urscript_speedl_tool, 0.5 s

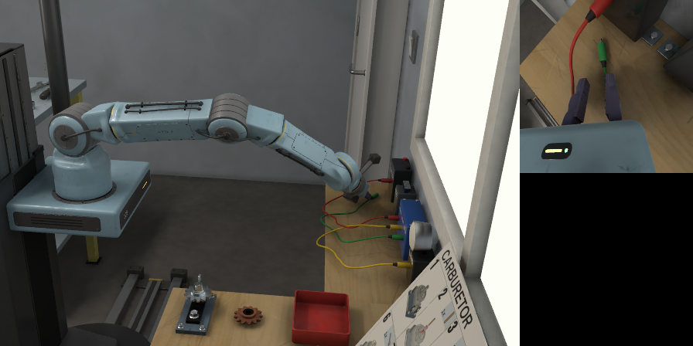R 318 769 1545, 51 64 58, 75 0 -66, 26. Base. Camera 799, 1 42 91, 100 -2 0

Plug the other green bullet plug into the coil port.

speedl(in_tool([0.011, 0.000, -0.010, 0.00, 0.00, 0.00]), a=5)
rq_move(163)
set_base([0.000, 0.000, 0.000])
